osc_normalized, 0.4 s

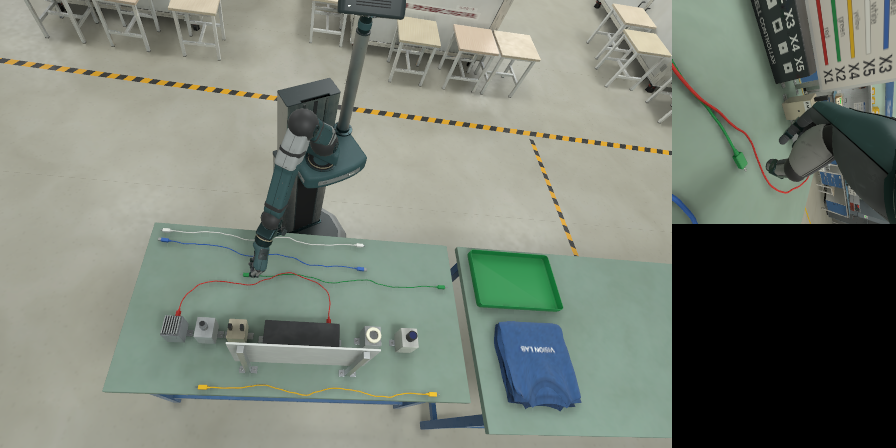R 358 -448 918, -22 -43 -88, 93 -35 -6, 17, tips 15 24 124, 15 70 125, 7 43 74. Base. Camera 919 -593 2248, -39 35 -85, 48 87 14

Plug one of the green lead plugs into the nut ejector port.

[-0.010, 0.111, -0.053, 0.081, -0.134, -0.143, 0.64, 0.000, 0.000, 0.000, 0.000, 0.000, 0.000, 0.000, 0.000, 0.000, 0.000, 0.000, 0.000]
